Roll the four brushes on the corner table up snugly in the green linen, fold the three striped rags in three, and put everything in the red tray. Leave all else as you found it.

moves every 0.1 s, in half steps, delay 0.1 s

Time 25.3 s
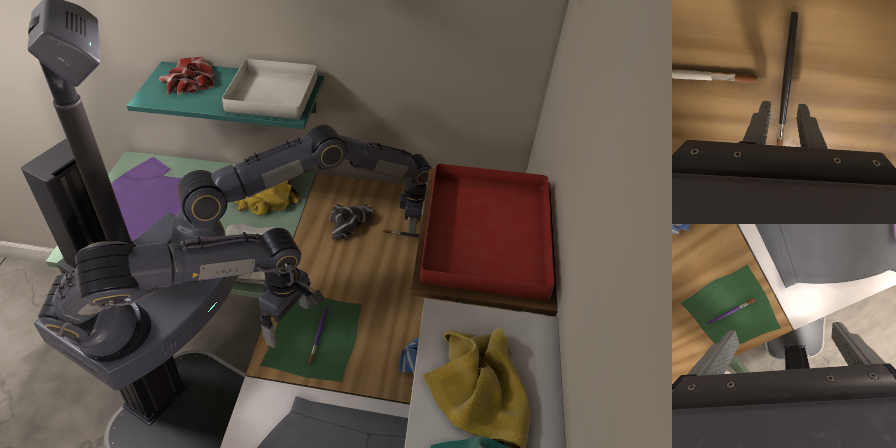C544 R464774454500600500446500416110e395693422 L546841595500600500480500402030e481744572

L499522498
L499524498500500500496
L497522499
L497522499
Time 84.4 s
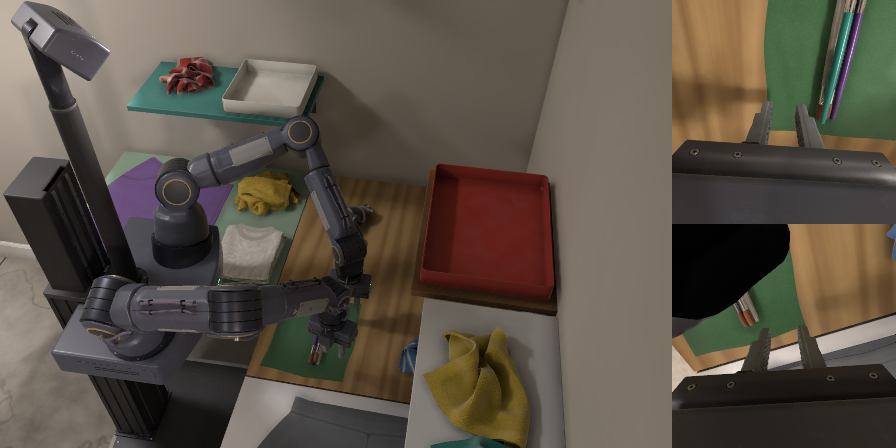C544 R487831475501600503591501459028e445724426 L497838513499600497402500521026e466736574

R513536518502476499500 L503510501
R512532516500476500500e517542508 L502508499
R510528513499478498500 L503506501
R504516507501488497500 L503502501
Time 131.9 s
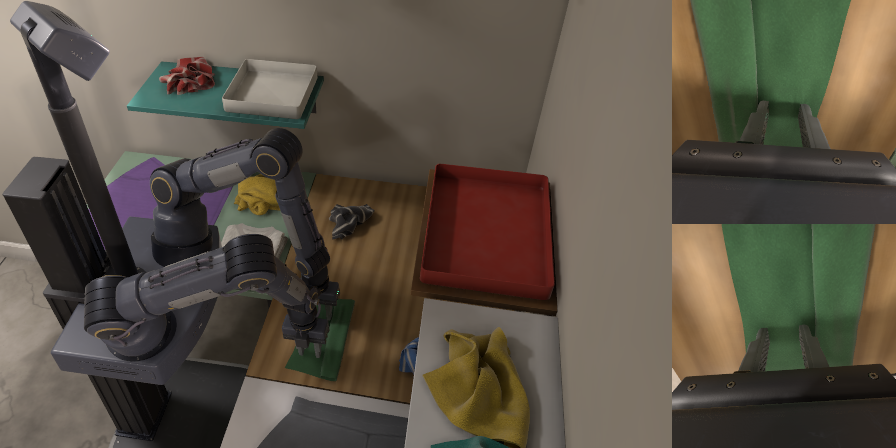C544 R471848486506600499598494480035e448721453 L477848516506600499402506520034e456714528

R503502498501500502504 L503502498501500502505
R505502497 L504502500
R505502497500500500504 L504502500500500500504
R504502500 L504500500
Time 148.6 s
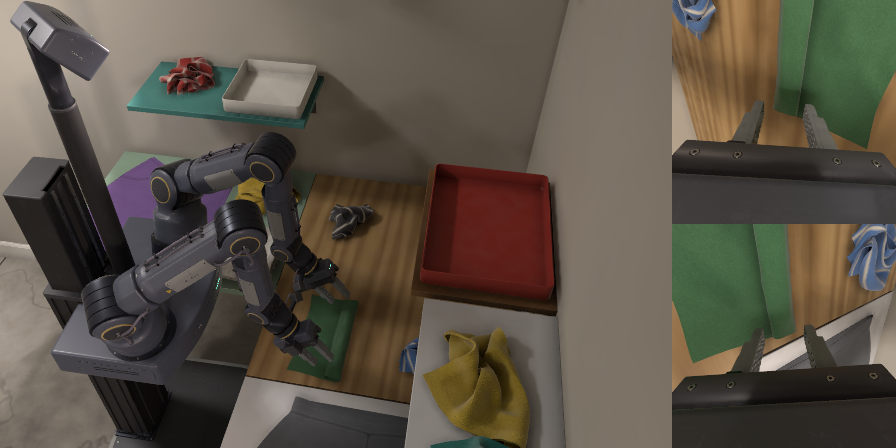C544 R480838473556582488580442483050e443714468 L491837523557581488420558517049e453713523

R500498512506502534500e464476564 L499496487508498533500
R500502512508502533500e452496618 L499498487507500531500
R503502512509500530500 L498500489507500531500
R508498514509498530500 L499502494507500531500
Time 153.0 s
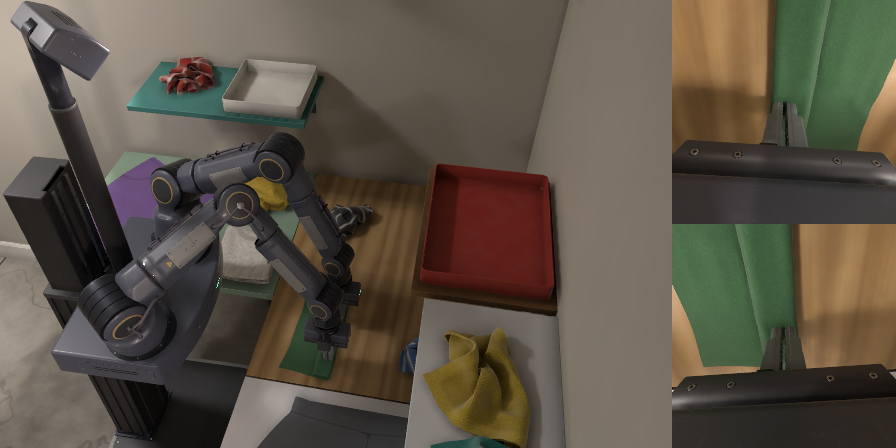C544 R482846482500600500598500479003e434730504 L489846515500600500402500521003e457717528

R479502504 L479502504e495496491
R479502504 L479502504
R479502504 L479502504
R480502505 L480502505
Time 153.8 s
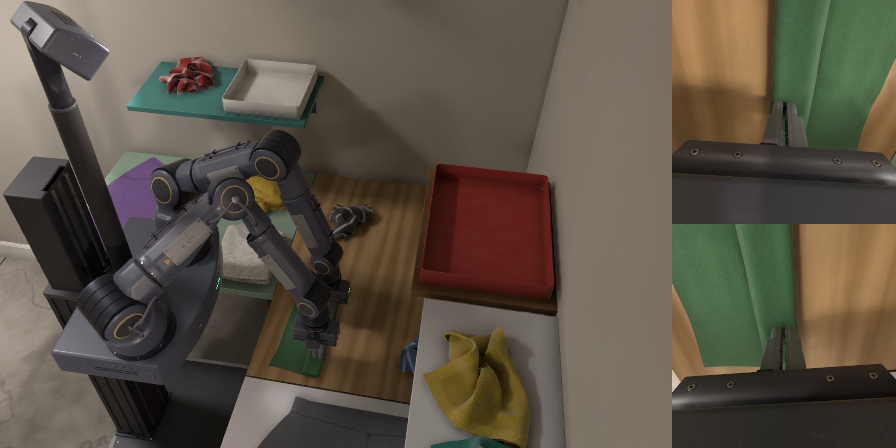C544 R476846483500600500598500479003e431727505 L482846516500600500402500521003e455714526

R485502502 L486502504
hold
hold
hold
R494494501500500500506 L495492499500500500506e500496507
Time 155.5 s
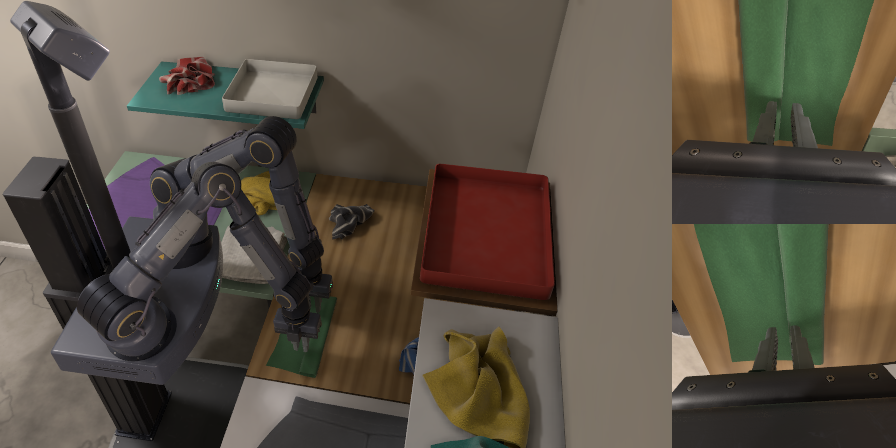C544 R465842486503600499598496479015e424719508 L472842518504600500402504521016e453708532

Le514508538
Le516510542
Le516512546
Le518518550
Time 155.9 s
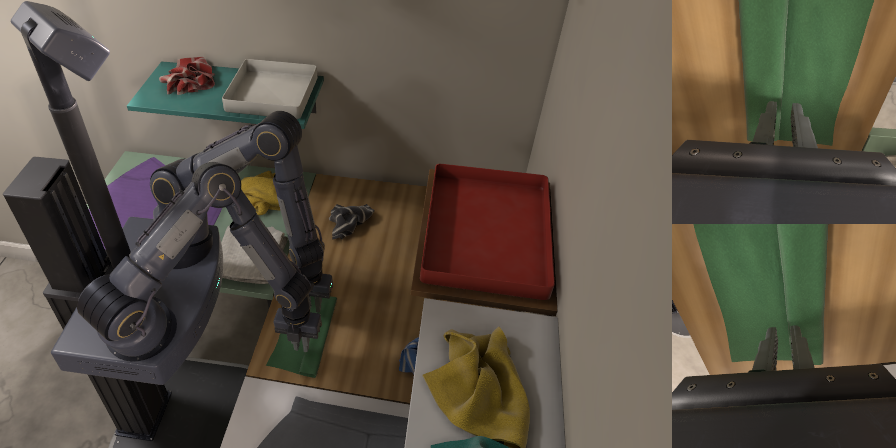C544 R465842486503600499598496479015e424719508 L472842518504600500402504521016e456710540

R497500499 Le518520557
Le518524561
R497500499500500500503 L497500499e519530566
R491500501499500498500 L489500502499500498500e511522545
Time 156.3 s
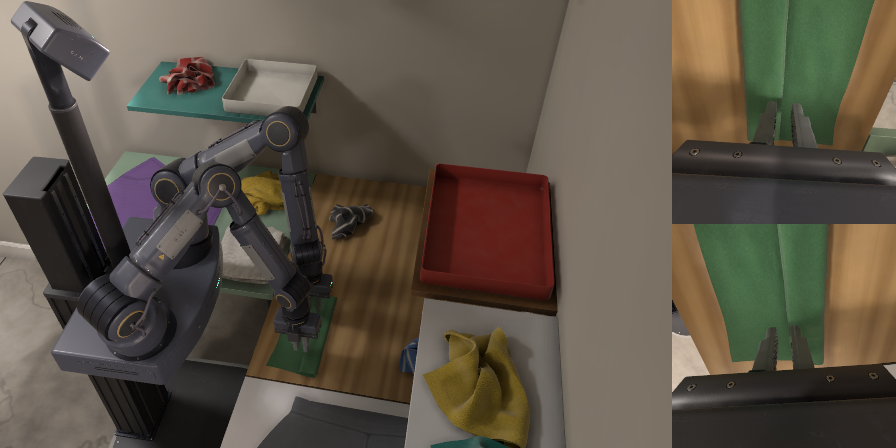C544 R465843486503600499598497479015e424719508 L472842518504600500402504521016e459714551

R479500504498500497500 L477500505498500497500e501504513
R473504505500500496500 L472504503500500496500
R476508503500500496500 L476508503500500496500
R482514501500500496500 L482514501500500496500
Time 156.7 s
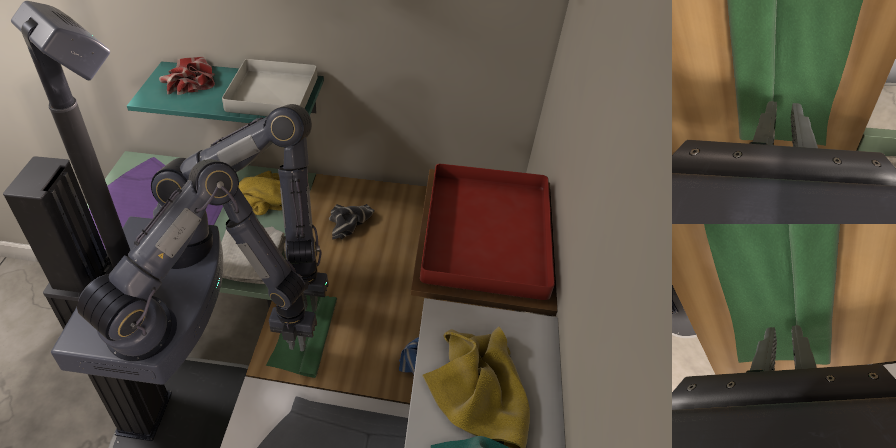C544 R462843487506600499598494479018e422718508 L468843519506600499402506520016e460715555

R488516503499500494500 L487516501499500494500
R490518499 L491516501
R495514499 L496514500
R499512498 L497512499
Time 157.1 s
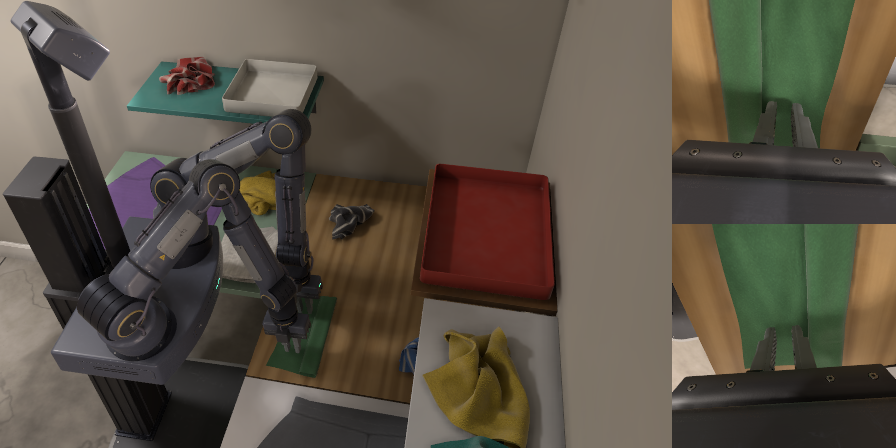C544 R459846487509600498597491479018e423718508 L466846519509600498403509520016e460715550

R500510500 L497512499
R497508499
R497502499 L498502501
hold
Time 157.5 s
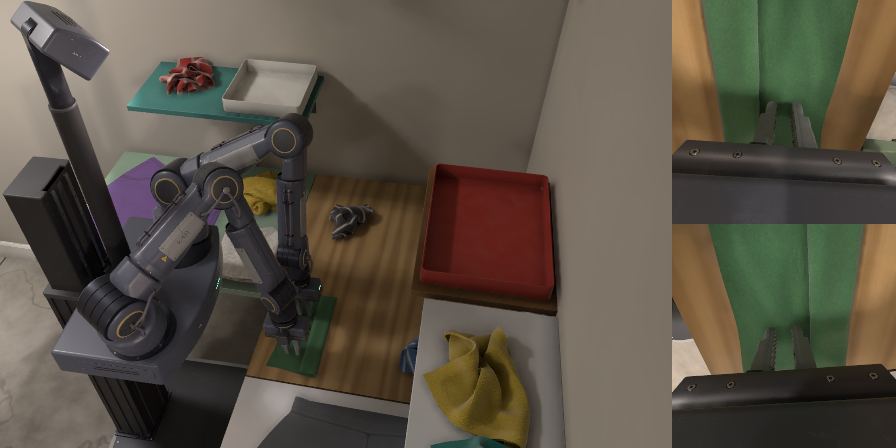C544 R459848487509600498597491479018e425720507 L466848519509600498403509520016e461717549

hold
R499502498500500500504 L500502500500500500506
R503502498 L504502500
R508502498501500502508 L510502497501500502509
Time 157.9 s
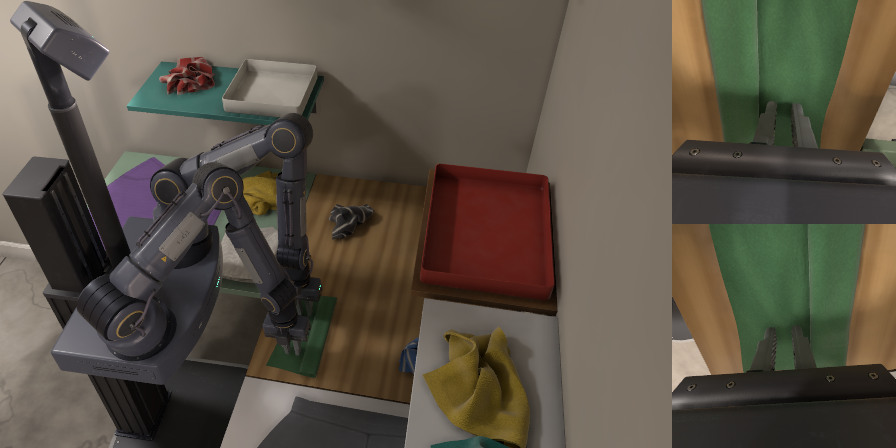C544 R459848487509600498597491479018e425720507 L466848519509600498403509520016e461717549

R511502495 L514502496
R513502494501500502511 L512502497501500502504
R514502496 L512502497499500503500
R514502496498500501504 L514502496499500503504
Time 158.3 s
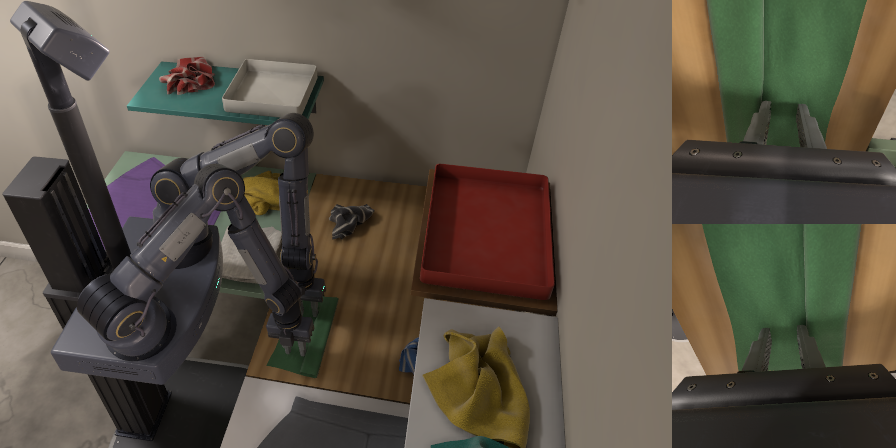C544 R461848487507600499598493479030e426721507 L468848519507600499402507520029e462718550

R514502496500500500500 L514502496
R511502495500500500504 L514502496500500500504
R513502494500500500500 L514502496
R514502496500500500504 L512502497500500500504
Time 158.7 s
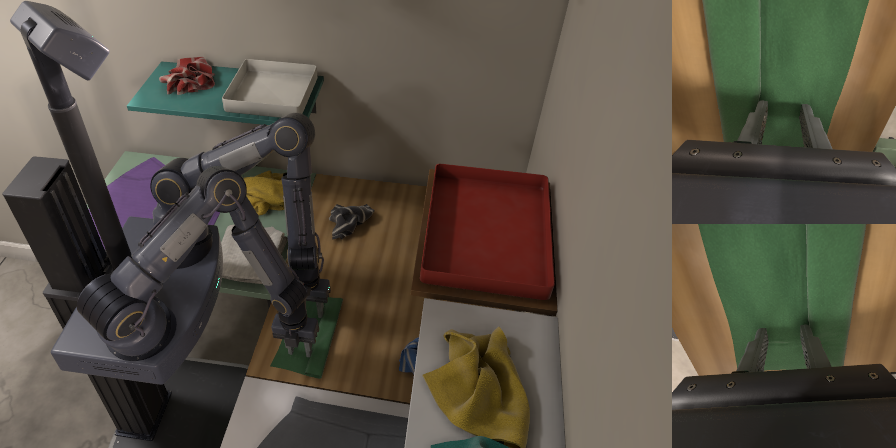C544 R464848486506600499598494479038e426723507 L471849518505600499402506520037e463720553

R514502496 L514502496
R513502494500500500504 L514502496500500500504
R513502494 L514502496
R511502495500500500504 L514502496500500500504
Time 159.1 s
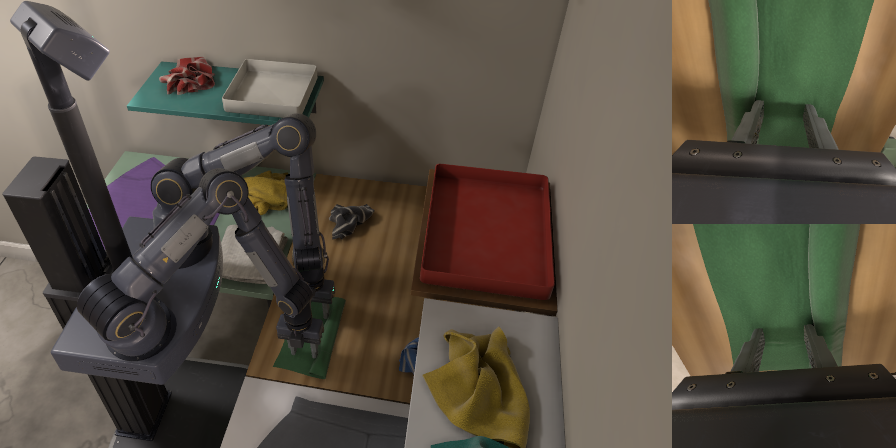C544 R467848486505600499598495479046e427724507 L474849518504600499402505521046e463721555

R511502495 L514502496
R513502494500500500504 L512502497502500499504
R513502494 L512502497
R513502494499500498504 L511502495500500500504
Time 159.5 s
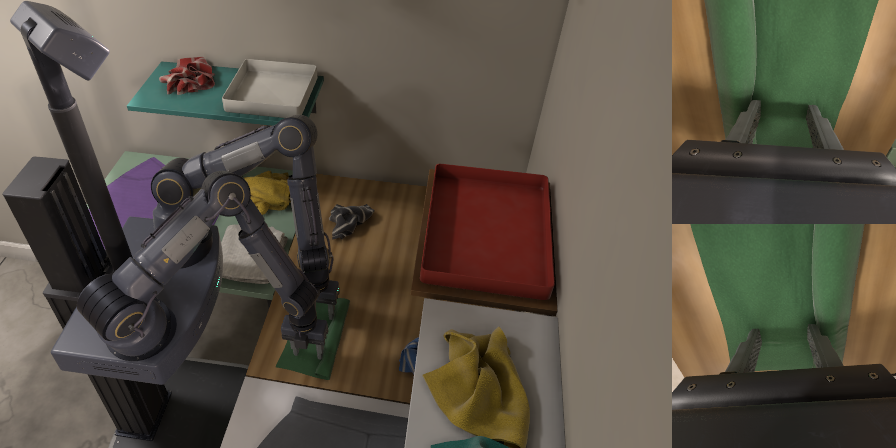C544 R470849485504600500598496479054e428725507 L476849517504600499402504520053e464723556

R514502496 L514502496
R512502497500500500504 L514502496500500500504
R511502495 L513500494
R511502495 L511500495
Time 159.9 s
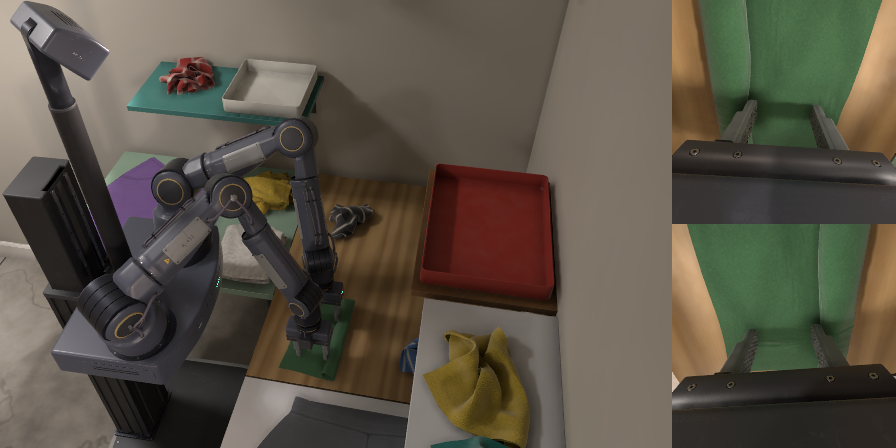C544 R472849485503600499598497480062e429727507 L479849516503600499402503520062e465724557

R507502496 L508500498
hold
R501502497
hold
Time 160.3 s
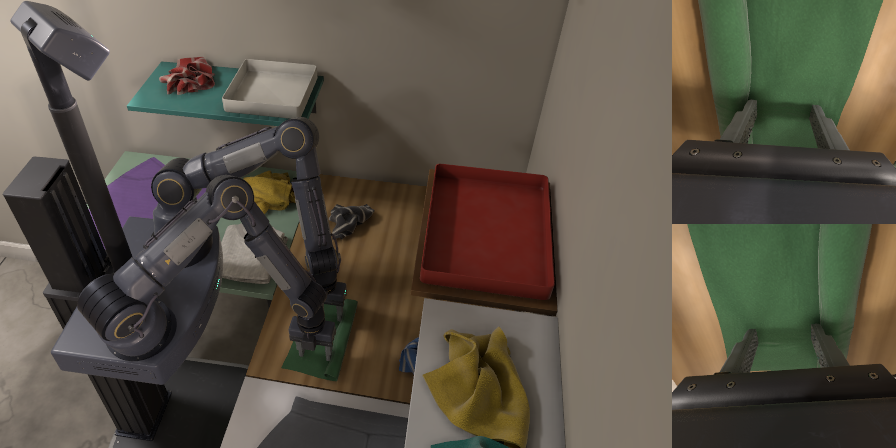C544 R474849484503600500598497480062e430728506 L481849516503600500402503520061e465725557

R499502498499500498492 L499500498499500498493
R495498499 L497498499
R493494500499500498490 L496494500499500498490
R489492502 L493490500500500500490
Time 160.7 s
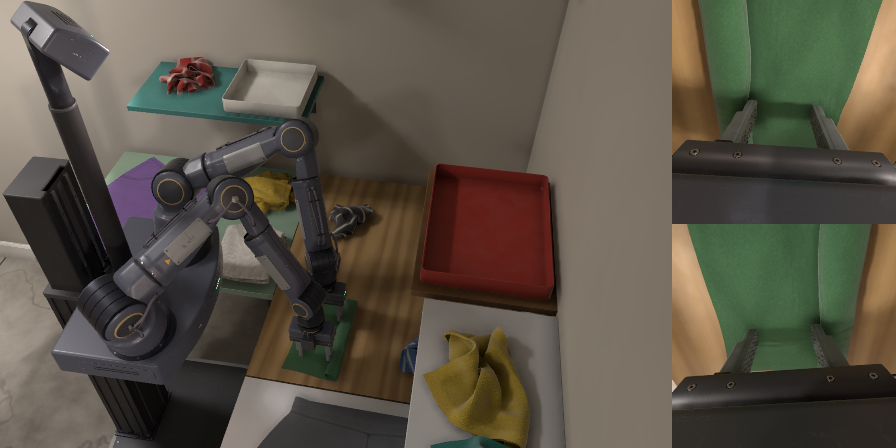C544 R474848484503600499598497480062e430727507 L481849516503600499402503520061e465725557

R485490502500500500484 L488488500502500499490
R480490502501500502500 L485490502500500500490
R476492503501500502492 L480494502501500502483
R473496505501500502500 L474496504
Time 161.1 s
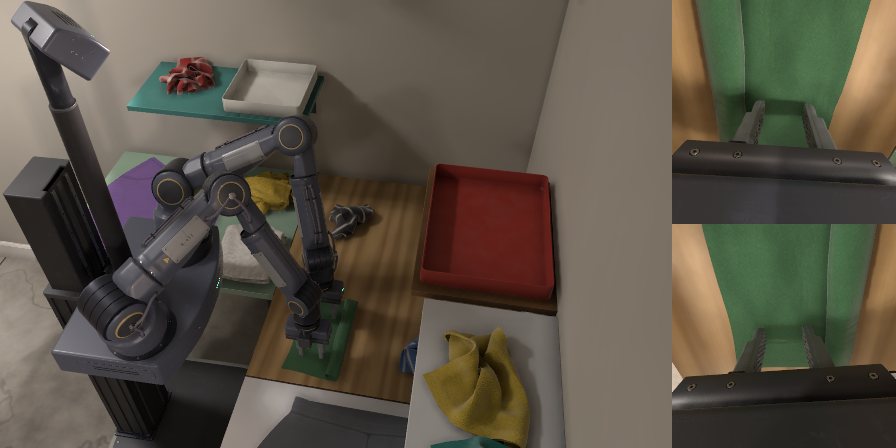C544 R471847485503600499598497479042e428725507 L479847516503600499402503520041e464722557

R471496506500500504492 L470496504501500502492
R473496505 L471496506500500504500
R474498504 L473496505
R474500504501500502500 L474498504
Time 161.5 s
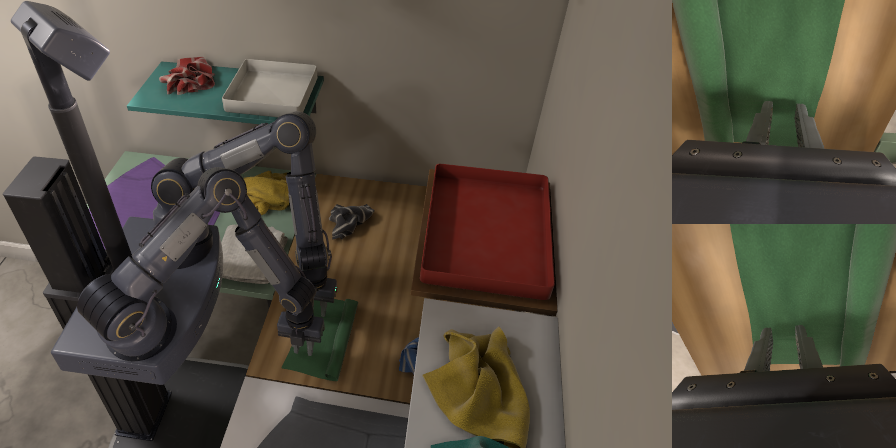C544 R466846486501600500598499479026e426723508 L474846518501600500402501520026e463720557

R479500504 L478500502
R484502500 L483502503
R488504500500500500497 L488504503500500500497
R494508501 L493508500500500500497
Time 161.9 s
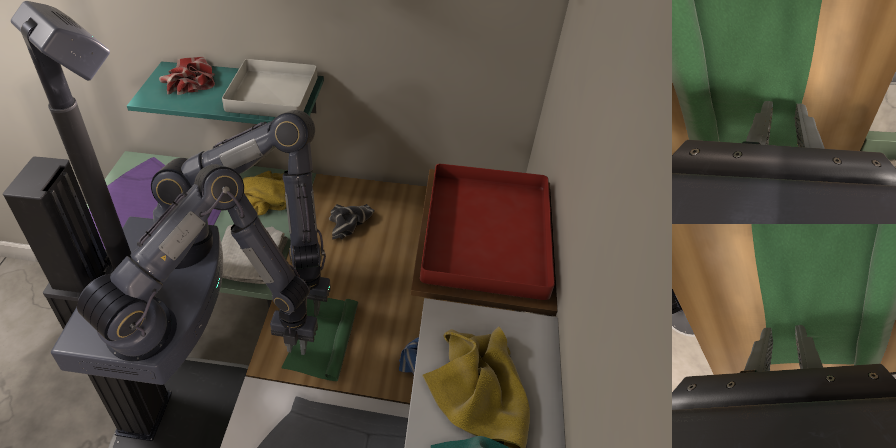C544 R461846487500600500598500479026e425722508 L469846518500600500402500520026e462719556

R496510500 L496510498
R497510499 L499512498500500500497
R499510498 L497512499500500500497
R499508498
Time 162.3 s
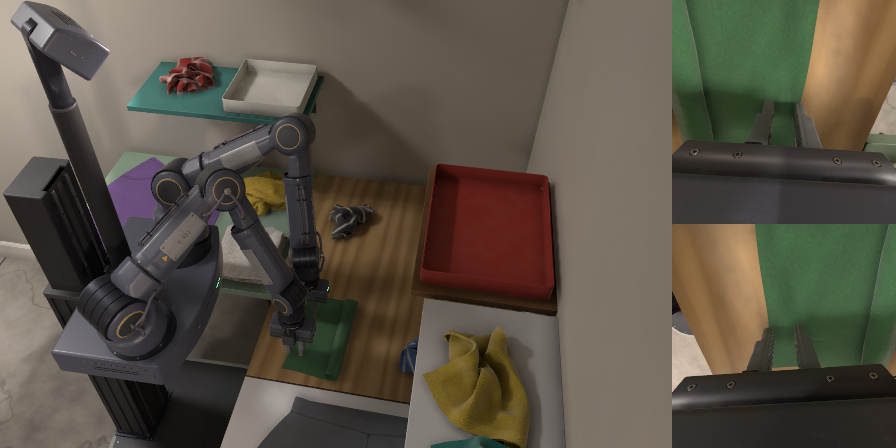C544 R461848487500600500598500479023e425723509 L468848518500600500402500520023e463720555

hold
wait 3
R499504498500500500496 L498504501500500500496
hold
hold
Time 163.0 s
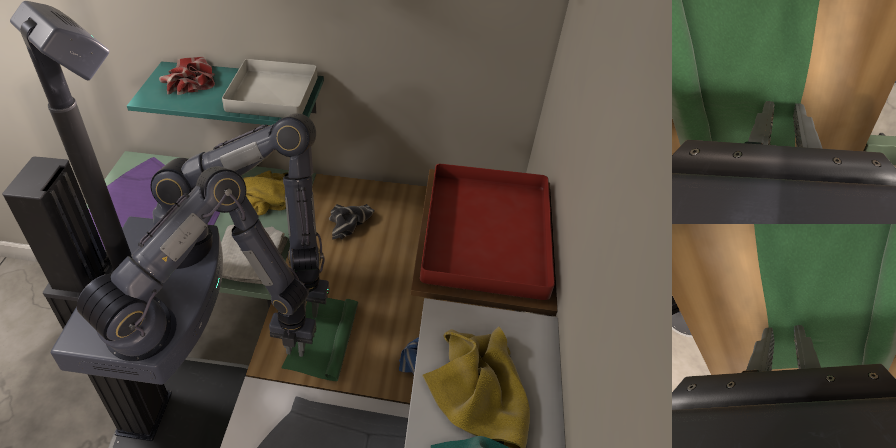C544 R461849487500600500598500479023e426723508 L468849519500600500402500521022e463721555

hold
hold
R497504499500500500496 L500504500502500499496
hold
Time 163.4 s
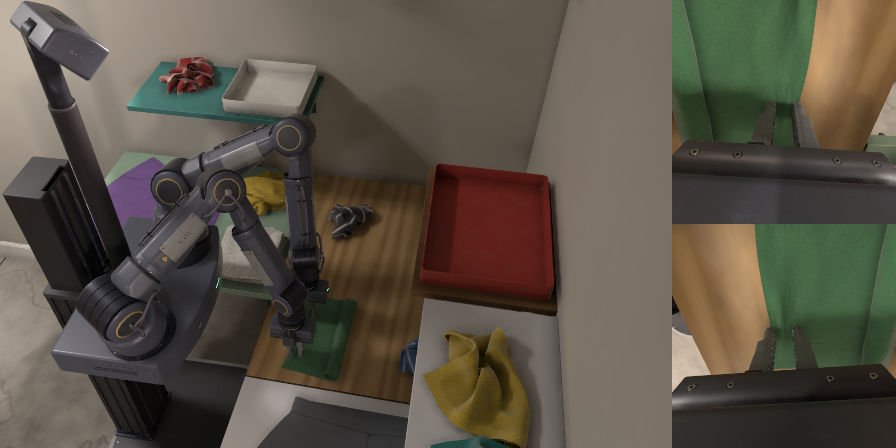C544 R461849487500600500598500479019e426723508 L468849519500600500402500520019e463721555

R497504499500500500496 L500504500500500500496
hold
R499504498500500500497 L500504500500500500497
hold
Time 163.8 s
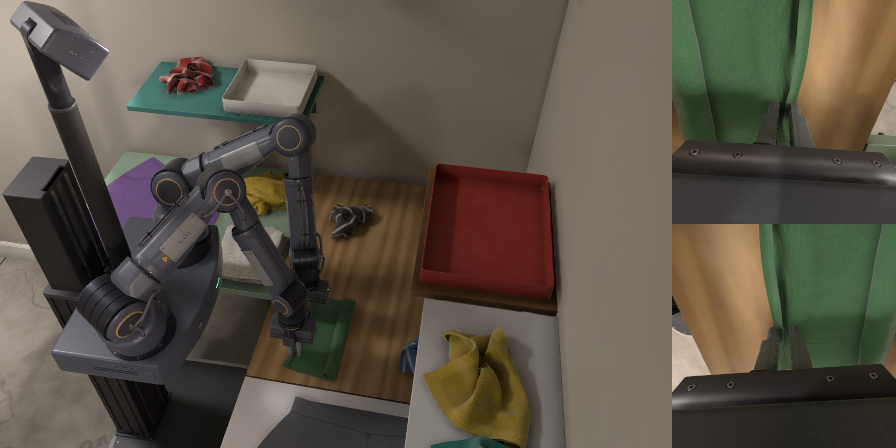C544 R461849487500600500598500479012e426723508 L468849519500600500402500520011e463721555

R499504498499500498497 L500504500500500500497
hold
R497504499500500500497
hold
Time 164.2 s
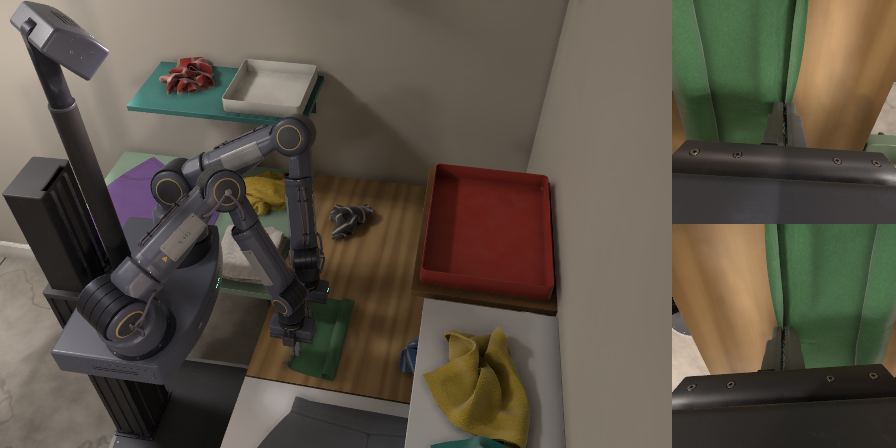C544 R461849487500600500598500479002e426723508 L468849519499600500402500521002e463721555

L500504500501500497497
R497504499500500500506
hold
L500504500500500500506
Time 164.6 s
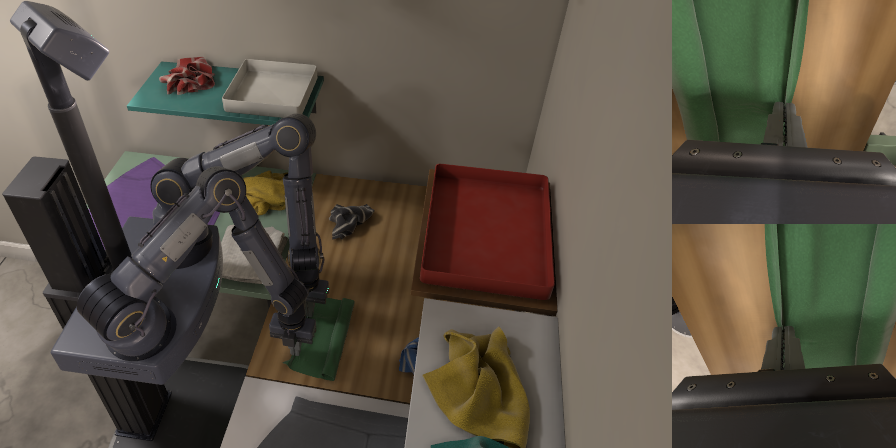C544 R461849487500600500598500479002e426723508 L468849519500600500402500521001e463721554

hold
hold
hold
hold
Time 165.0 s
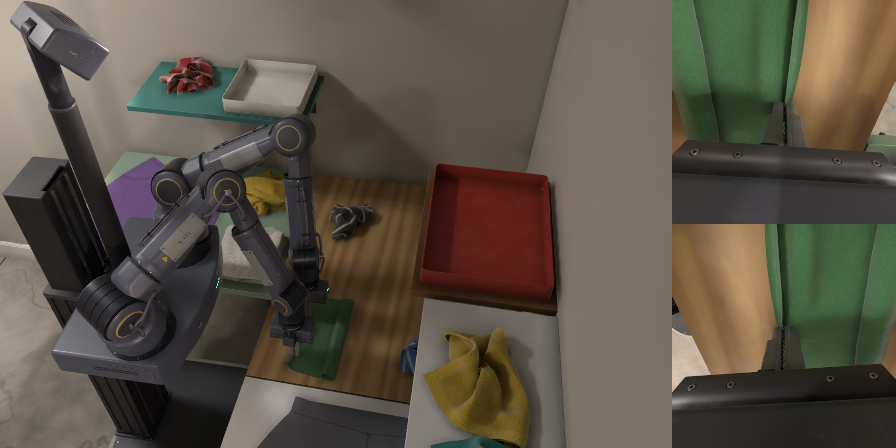C544 R461849487500600500598500479002e426723508 L468849519500600500402500521002e463721554

hold
hold
R502490499 L502488499
R505474497 L506474499
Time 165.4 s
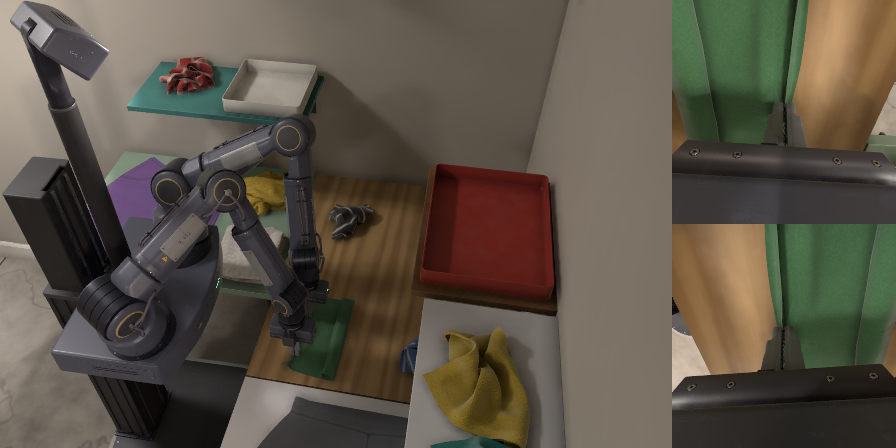C544 R461849487500600500598500479002e426723508 L468849519500600500402500521002e463721554

R508462498 L508462498
R510458497 L508458498
R513460494 L511460495
R516464495 L516464495
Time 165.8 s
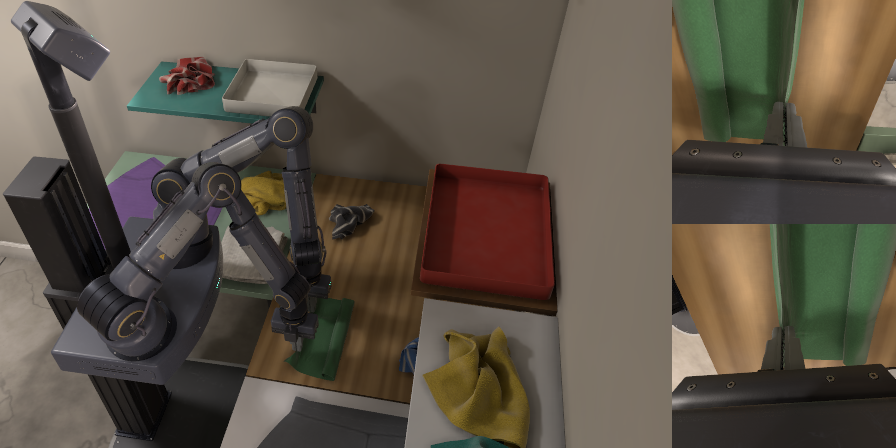C544 R463842487500600500598500479002e423719509 L470842518500600500402500521002e461716558

R522470494 L520468495
R524472493 L525472494
R528474492499500503500 L528476492500500504500
R532476490501500506500 L533478492501500506500
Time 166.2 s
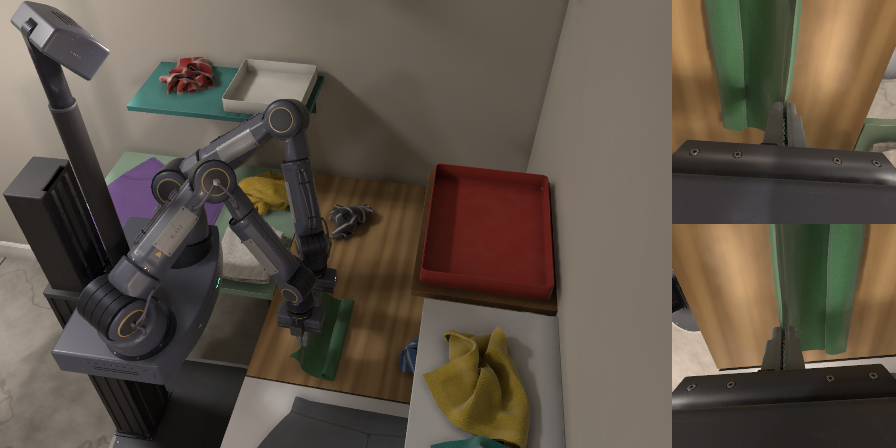C544 R467835486500600500598500479002e422717508 L475835517500600500402500521002e459714561

R534482491502500508500 L534480491501500506500
R538484489501500506500 L536482490501500506500
R538488489501500506500 L539486491502500508500
R539490491502500508500 L540492490502500508500
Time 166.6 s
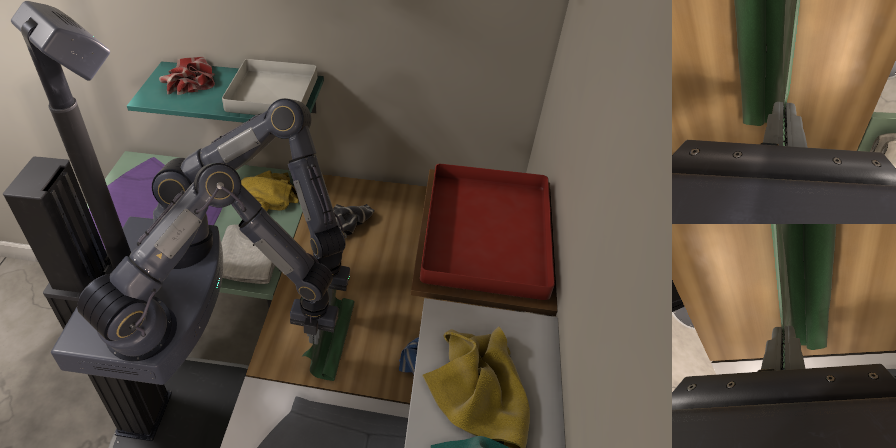C544 R475831484495600501598505479002e425719506 L482831516495600501402495521002e460716564

R540498490503500512500 L540498490503500510500
R540504490504500514500 L539504491504500514500
R539510491504500514500 L539508491505500516500
R534512491504500514500 L534512491505500516500
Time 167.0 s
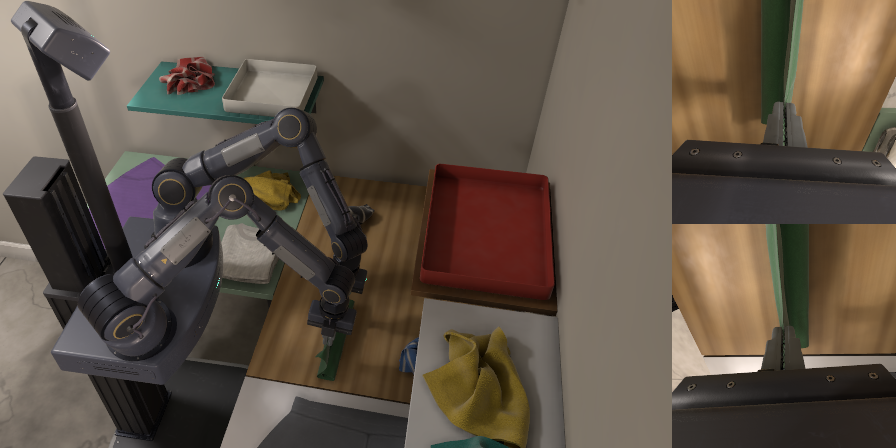C544 R484831482487599503597514480002e433724501 L491830514487599503403487521002e464723562

R530516491502500515500 L530516491504500514500
R525518492504500514500 L526520493501500513500
R520522495504502514500 L520522495503500512500
R519524496503500512500 L517524497503500512500
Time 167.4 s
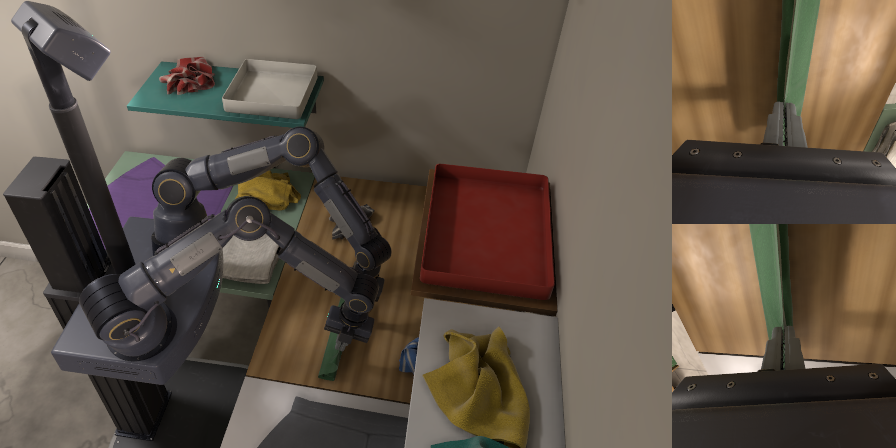C544 R491834480476597505595525480002e441734494 L498834512476597505405475520002e468734557

R514526496503500512500 L514526496503500512500
R510526497505500511500 L510526497503500512500
R505528497505500511500 L508526498505500511500
R503524498502500511500 L503524498503500510500
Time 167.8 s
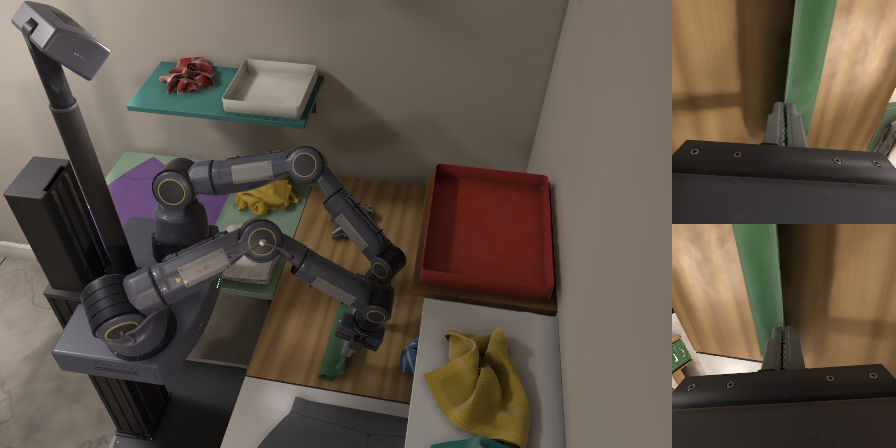C544 R494840480466594507592534481002e448744488 L502840512466594507408466520002e470744552

R500520500501500509500 L499520498501500506500
R497516499 L497514499500500504500
R496510500502500503500 L497510499500500504500
R497508499502500503500 L497510499502500503500
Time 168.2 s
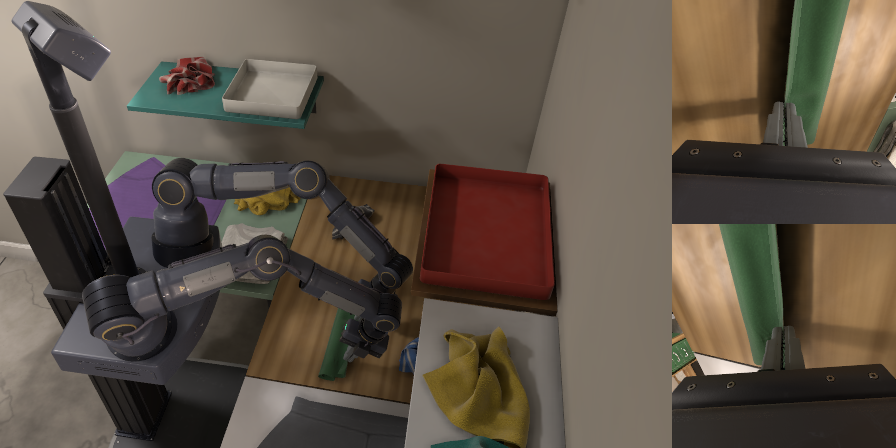C544 R495844480460592508590540481002e450752484 L503844511461592508410460519002e471751548

R497506499
L497500499501500502500
hold
hold
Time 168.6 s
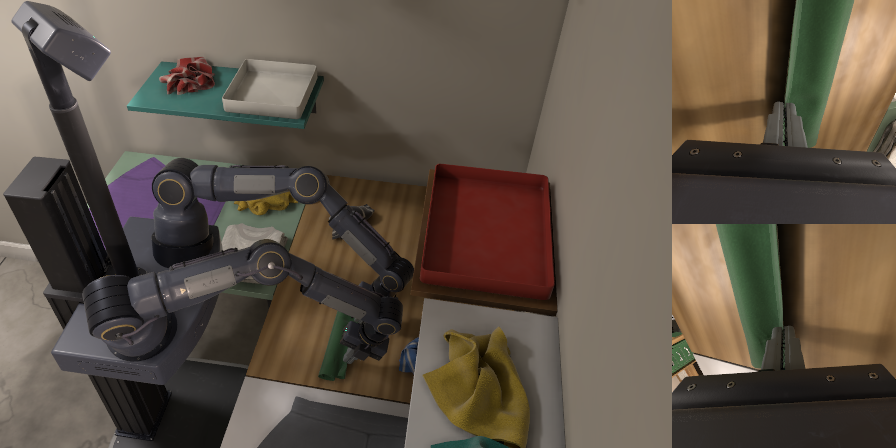C544 R495846480459591509589542481002e451754482 L502846511459591509411458519002e471754546

hold
hold
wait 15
R499498498500500500510 L498500501500500500510
R502498499500500500511 L498500501500500500511
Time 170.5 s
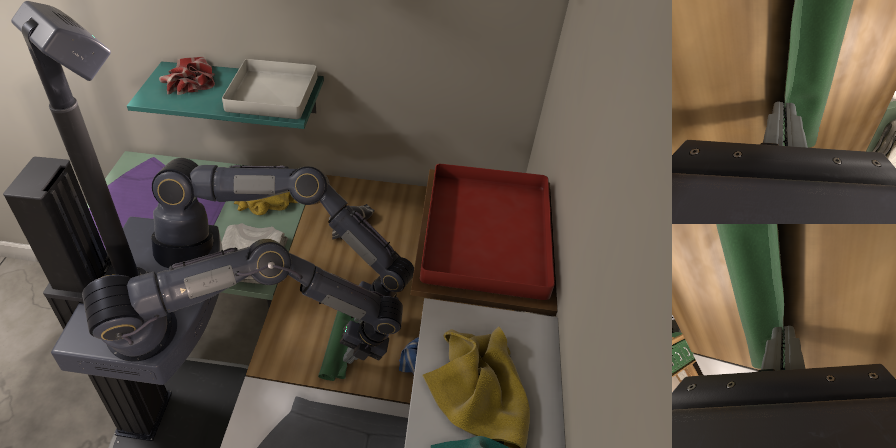C544 R495846480459591509589542481002e451754482 L502846511459591509411458519002e471754546

R502500499
R501500497500500500506 L499498498500500500514
R502496496 L501494497499500498500
R505488497500500496503 L503488498500500496517
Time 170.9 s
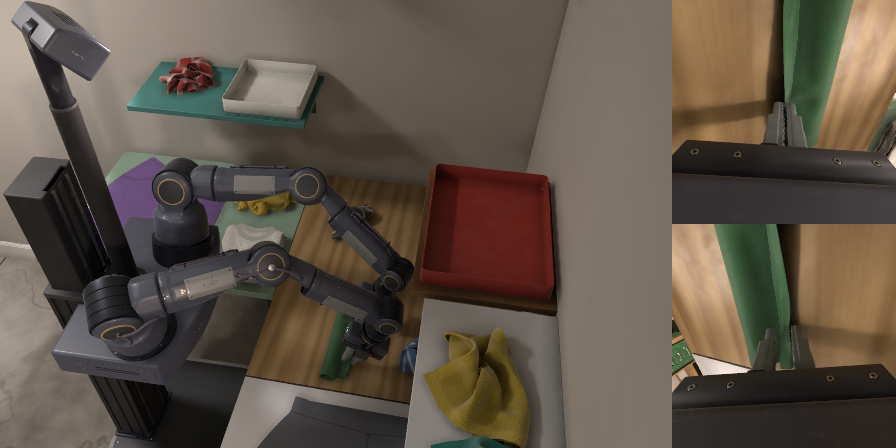C544 R496846479459591509589542481016e451755482 L503846511459591509411458519002e471754546

R508482498 L506482499499500494500
R508476498500500496503 L508478498499500494505
R507478496499502494500 L508478498500500496500
R503478498499500494508 L505478497500500496508
